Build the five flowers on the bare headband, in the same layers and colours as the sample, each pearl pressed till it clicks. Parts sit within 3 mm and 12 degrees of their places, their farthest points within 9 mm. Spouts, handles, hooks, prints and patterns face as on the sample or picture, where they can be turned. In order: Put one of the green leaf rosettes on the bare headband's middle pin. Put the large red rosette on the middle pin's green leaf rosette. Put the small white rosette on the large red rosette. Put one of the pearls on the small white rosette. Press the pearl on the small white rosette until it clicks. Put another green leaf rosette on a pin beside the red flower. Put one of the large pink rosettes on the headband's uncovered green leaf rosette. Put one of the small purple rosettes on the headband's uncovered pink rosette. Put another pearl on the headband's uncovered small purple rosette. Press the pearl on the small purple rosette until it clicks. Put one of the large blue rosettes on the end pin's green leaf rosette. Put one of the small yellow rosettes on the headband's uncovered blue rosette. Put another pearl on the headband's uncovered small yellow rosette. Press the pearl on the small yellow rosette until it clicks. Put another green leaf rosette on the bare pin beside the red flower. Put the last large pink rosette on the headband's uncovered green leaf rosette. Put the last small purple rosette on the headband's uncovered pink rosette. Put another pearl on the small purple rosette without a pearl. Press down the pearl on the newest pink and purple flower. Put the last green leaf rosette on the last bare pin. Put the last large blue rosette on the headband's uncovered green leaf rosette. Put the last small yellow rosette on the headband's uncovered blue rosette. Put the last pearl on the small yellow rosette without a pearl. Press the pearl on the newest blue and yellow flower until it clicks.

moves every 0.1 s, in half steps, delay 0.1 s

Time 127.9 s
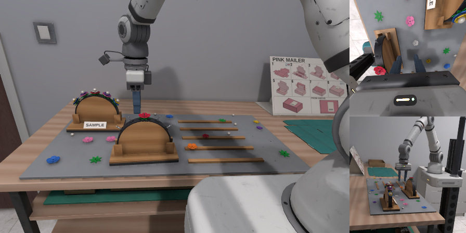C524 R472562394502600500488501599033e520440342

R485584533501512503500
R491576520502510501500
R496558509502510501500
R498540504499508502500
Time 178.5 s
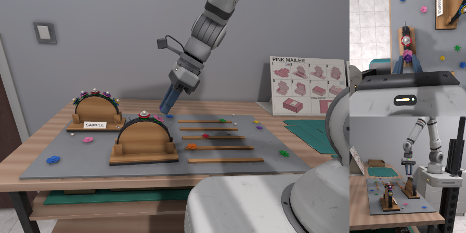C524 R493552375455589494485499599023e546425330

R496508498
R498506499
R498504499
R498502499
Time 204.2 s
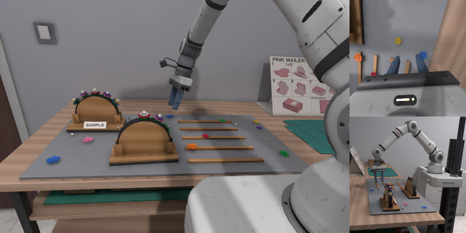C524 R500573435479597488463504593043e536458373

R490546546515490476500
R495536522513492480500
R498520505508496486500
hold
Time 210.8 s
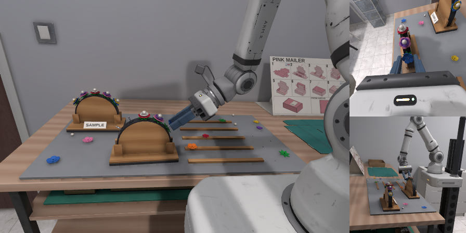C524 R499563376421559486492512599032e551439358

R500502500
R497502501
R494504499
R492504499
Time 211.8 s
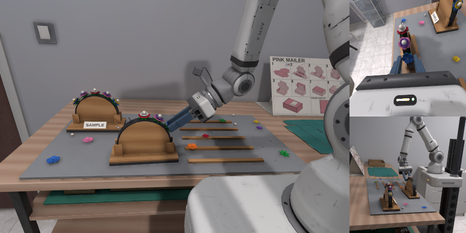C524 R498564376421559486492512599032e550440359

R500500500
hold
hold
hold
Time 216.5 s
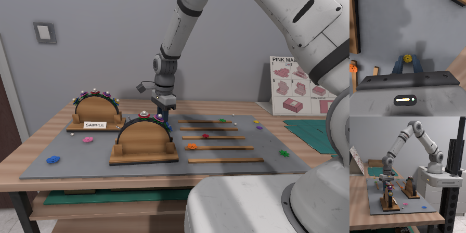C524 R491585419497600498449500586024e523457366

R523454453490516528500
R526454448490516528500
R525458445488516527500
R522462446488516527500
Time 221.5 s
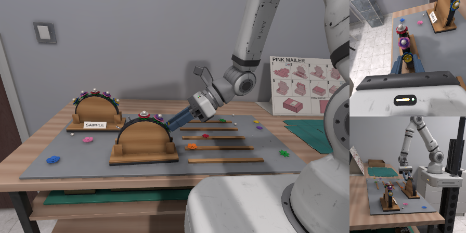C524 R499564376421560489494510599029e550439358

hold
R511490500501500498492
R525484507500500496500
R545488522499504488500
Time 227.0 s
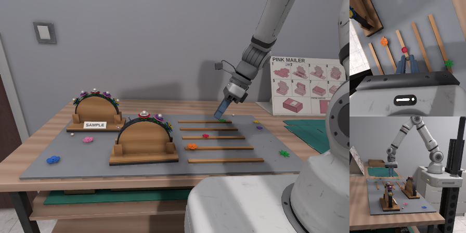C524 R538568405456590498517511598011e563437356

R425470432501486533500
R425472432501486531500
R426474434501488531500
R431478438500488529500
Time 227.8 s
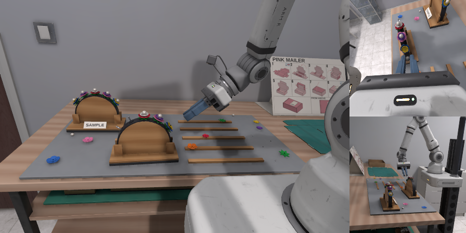C524 R508558379423563489495512599011e557434351

R491504496
hold
hold
hold
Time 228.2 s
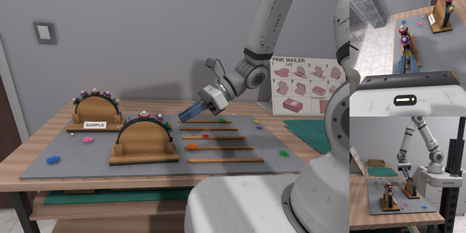C524 R506558377420558487492511599011e556436354

R490506498
R480514495
R477516496
R482514496
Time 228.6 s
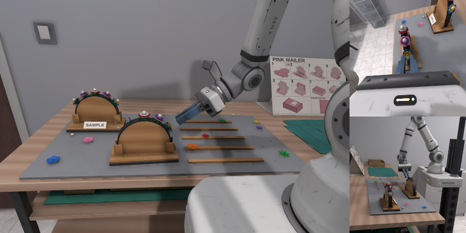C524 R503560377420559487492511599011e555437356

R487508499
R492504499
R496504500
hold
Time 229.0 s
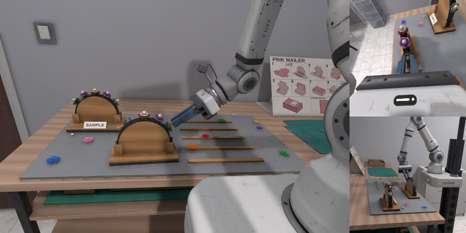C524 R501562376420558487492511599011e553439357

R498502499
R496502498
hold
R498500499
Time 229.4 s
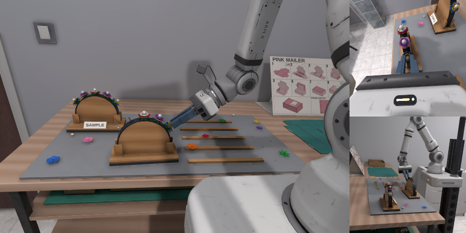C524 R500563376420559487492511599011e552439358

R496502498
hold
R498502499
hold
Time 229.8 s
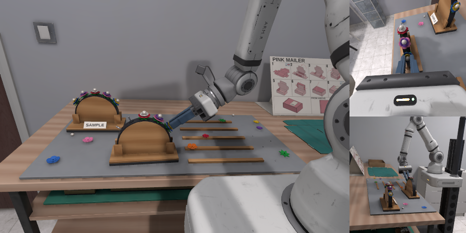C524 R499563376420558487492511599011e551439358

hold
R498500499500500500505
hold
hold
hold
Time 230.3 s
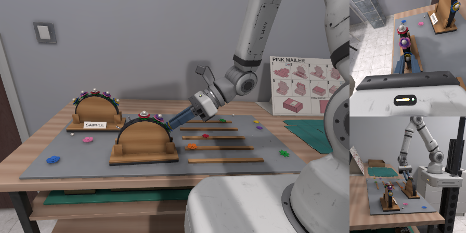C524 R499563376420558487492511599016e551439358

hold
R502498501
R504496502
R508494501
R511492500
R513492501
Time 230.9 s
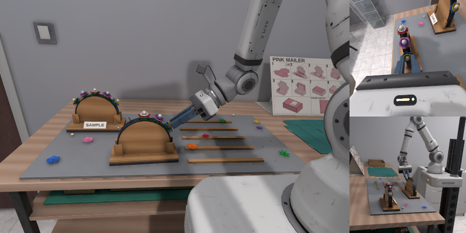C524 R500563376420558487492511599016e552439358

R510494502
hold
hold
hold
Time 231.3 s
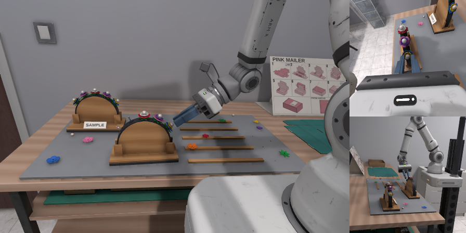C524 R502561377420558487492511599016e554438357

R500498496500500500484
R501498492
R501500494
hold
R497502501
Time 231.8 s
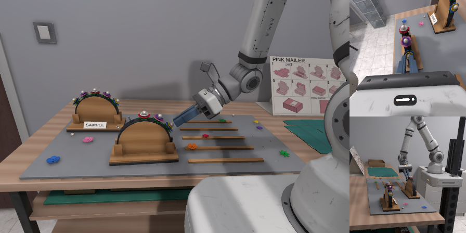C524 R502561376420558487492511599004e554438356

R496502500
R495504498
R495506498
R492508499
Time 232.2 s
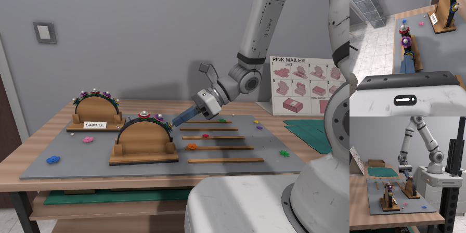C524 R501562375420558487492511599000e553438357

R489510500
R486514498
R479520497
R477520496
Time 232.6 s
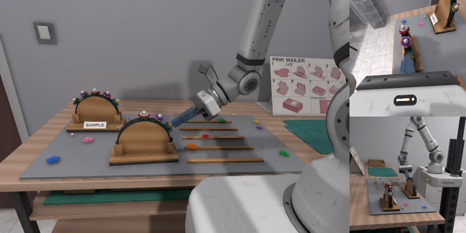C524 R501562375420558487492511599000e552439358

hold
R482516496
R486512498
R492508499
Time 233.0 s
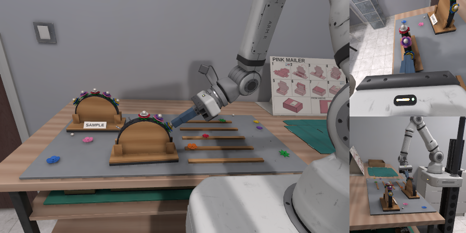C524 R501562375419558488492510599000e552439358

R496504500
R496502498
R498502499
hold
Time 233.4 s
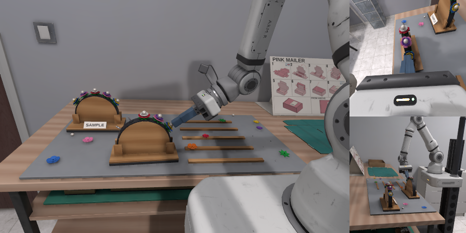C524 R501562375420558487492511599000e553439357

hold
hold
R507496503500500496540
R520492509500500491540
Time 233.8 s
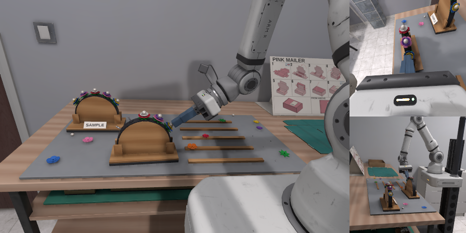C524 R501562375420558487492511599000e553438357

R536494527501500487540
R549502546504500482537
R557510563504500477500
R560514571503500475500
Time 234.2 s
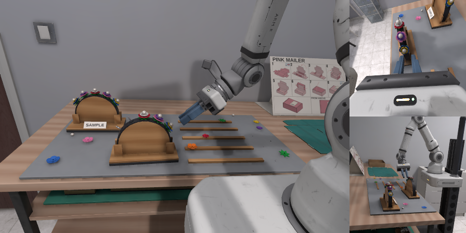C524 R508561381426566488493511599024e556436354

R563516574503500473500
R563518574504502471500
R561520573505502469500
R560522575506500468500
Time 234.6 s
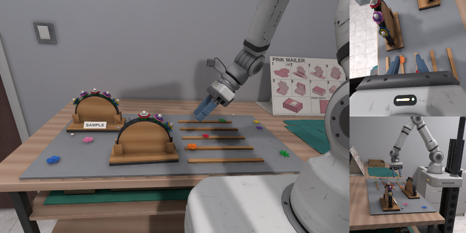C524 R522565397440579490495509599043e560437357

R560524577506500468500
R560524575505502469500
R559524574505502469500
R559526574505500469500
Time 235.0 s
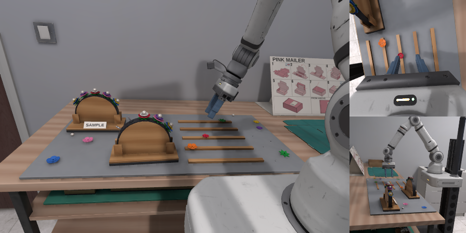C524 R535570414460591493497506600043e561442362

R557528574505500469500
R558528572504500471500
R551528567505500474500
R543528556505500474500
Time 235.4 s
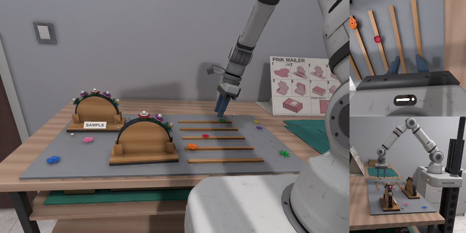C524 R548576430481598496499504600043e561449370

R529524539504500477500
R516518523504500482500
R507510508503500488500
hold
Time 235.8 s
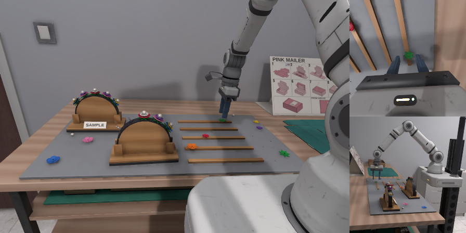C524 R555581440498600499499501600043e559455375

hold
R500500500
R500502500
R500510500
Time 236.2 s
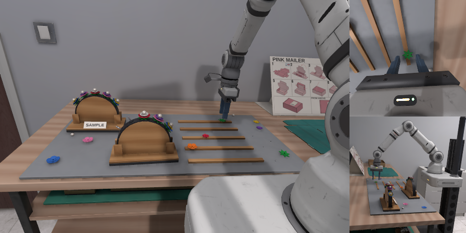C524 R555581440500600500499500600043e559455376

R501518498
R501522498
R499522497
R498516499
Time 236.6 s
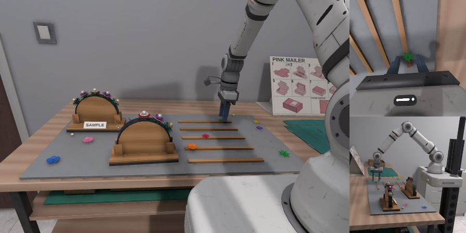C524 R555585440500600500499500600043e559457377

R500510500
hold
R500502500
hold
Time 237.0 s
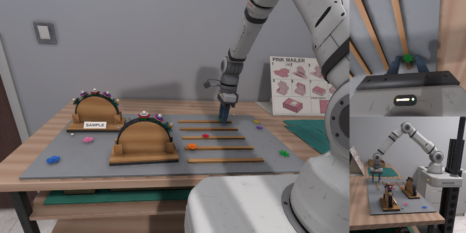C524 R555587440500600500499500600043e559459378

hold
R501500498500500500490
hold
R500498500
hold
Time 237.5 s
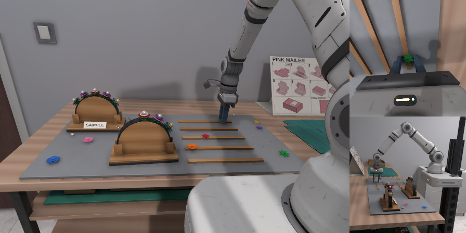C524 R555587440500600500499500600033e559459378

hold
hold
hold
hold
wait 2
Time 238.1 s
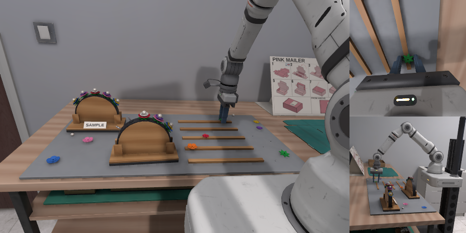C524 R555587440500600500499500600033e559459378

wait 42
R500486500
R497472497499500497500
R479458484500498496500
R458450470502498495500
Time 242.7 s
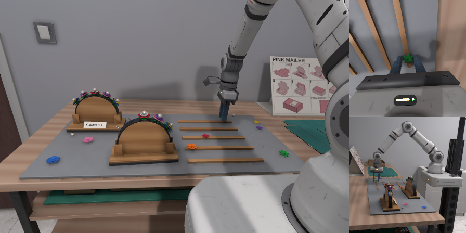C524 R555583439501600499499501600033e558457377

R443446457503498493500
R433446448502496490500
R429450444502496490500
R429452444502496490500
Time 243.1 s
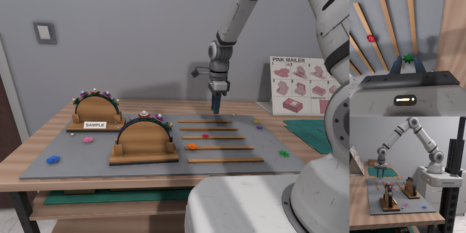C524 R542572430507600502496498600033e551447367

R428454446503496488500
R424456444503496488500
R423458441501496487500
R425460442502496490500
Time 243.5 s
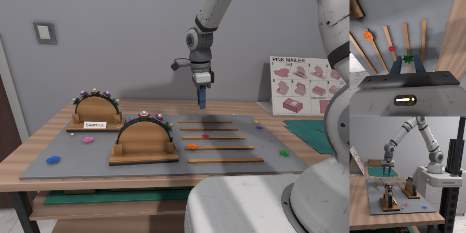C524 R525562417516599505493496600033e542439355

R425464442502496490500
R423466441501496487500
R421468441503496488500
R421470441503496488500
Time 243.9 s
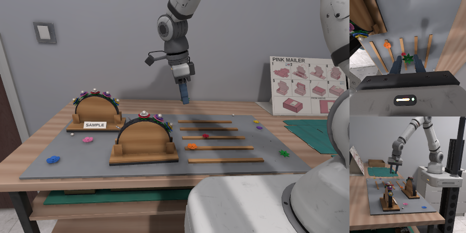C524 R509554404525597508489495599033e534435344

R422472439503496488500
R421476441503494488500
R420480440503496488500
R420482438502496490500
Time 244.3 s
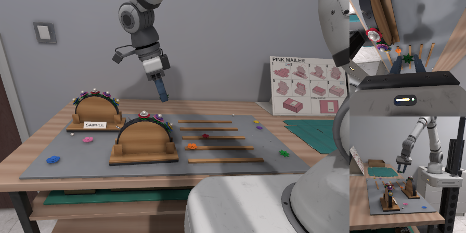C524 R491548391533594512485493599033e526434335

R421486436500496489500
R423492437500496489500
R427502443502496490500
R438512448501496492500
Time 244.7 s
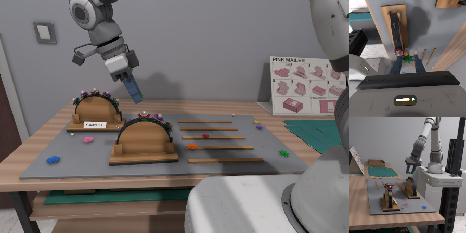C524 R474546377541590515481492598033e515437329

R461518465501498492500
R484522482502498495500
R496518494
R501510498500500500500
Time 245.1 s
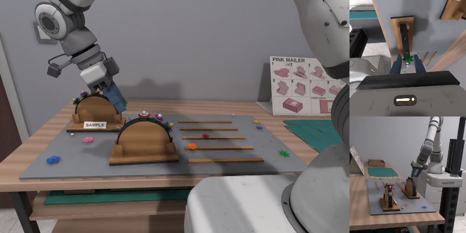C524 R467550371545588517479491597033e507441327

hold
R502500501
hold
hold
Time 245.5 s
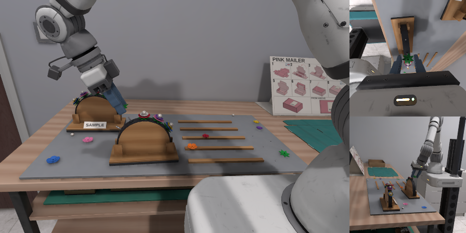C524 R467550371545588517479492597033e506442327

R505510502
R510522502
R512524503501500498500
R510520502
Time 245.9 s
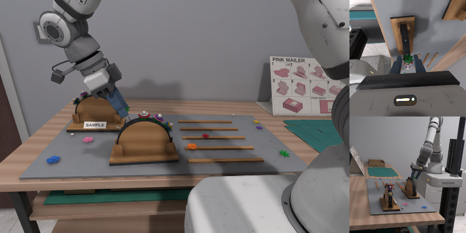C524 R469553371545588517479492597033e506442328

R508514501
R506508501
R504506500
hold
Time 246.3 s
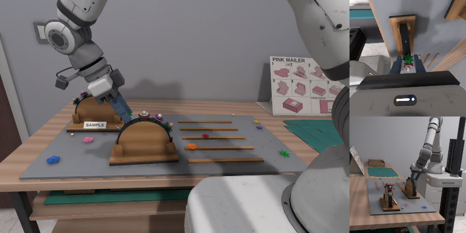C524 R470556372546587517479491597033e505443329

R500502500
R502502501
R502502501
R502502501
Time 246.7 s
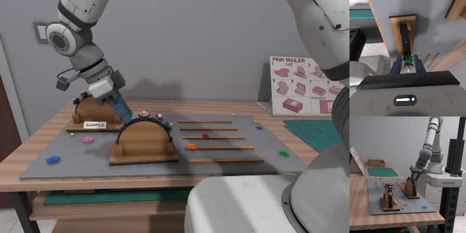C524 R470557372546587517479491597033e505443329

R502502501
R502504501
hold
hold
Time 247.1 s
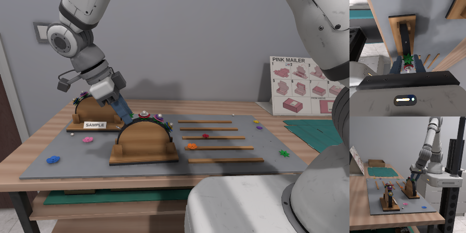C524 R471558372546587517479491597033e505444329

hold
R501500498
R503502499
R504506500
R504508502
R504510502
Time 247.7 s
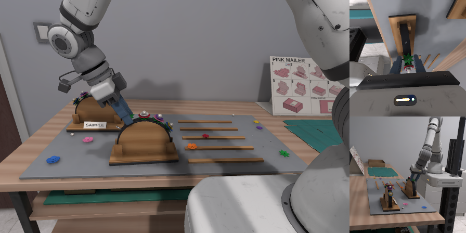C524 R471558372546587517479491597033e505444329

R504510500
R504506500
hold
hold
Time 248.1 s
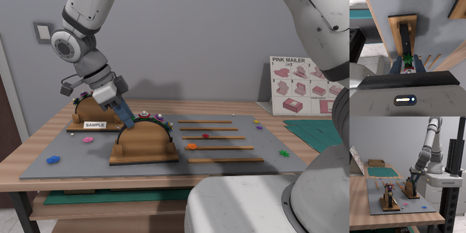C524 R472560372546587517479491597033e504444330

hold
R500500500500500500506
hold
hold
hold
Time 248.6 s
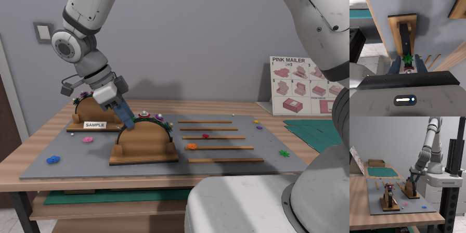C524 R472560372546587517479491597039e504444330

hold
hold
hold
hold
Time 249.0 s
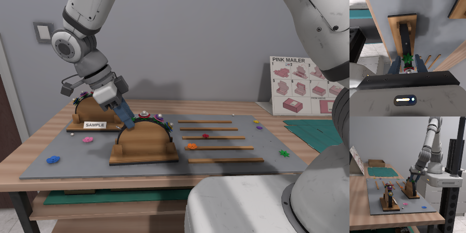C524 R472560372546587517479491597039e504444330

hold
R495488498500500500504
R486476496
R475468497499500506500
R463468503498502510500
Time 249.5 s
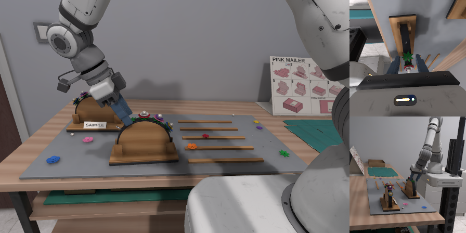C524 R470557371545587517479491597043e505444329

R443482519496506514500
R424504534494506517500
R418526540494506519500
R424540538493508521500
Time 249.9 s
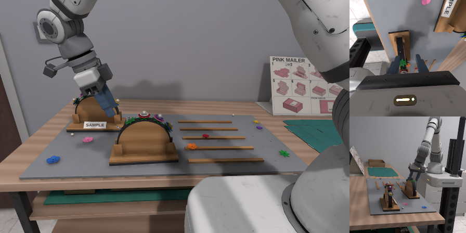C524 R456555376536593513484493598043e503446331

R429550536494508524500
R433558538494508524500
R438566536494508524500
R442570531494506524500
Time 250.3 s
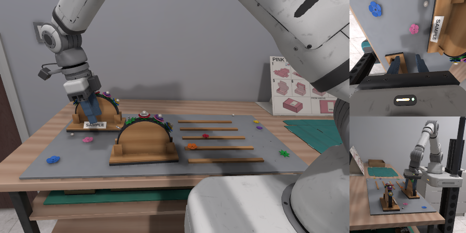C524 R441566384521598506491496600043e496457339

R452568524495506522500
R462560520495506520500
R476548514496506518500
R488532508495506515500
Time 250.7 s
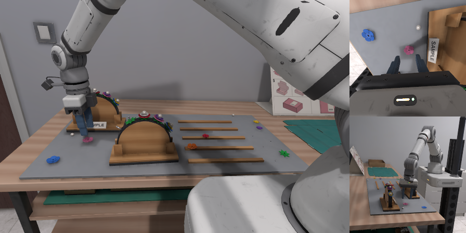C524 R431580390506600501496499600043e491468345

R497514503498502510500
R499504502
hold
hold
R501508498
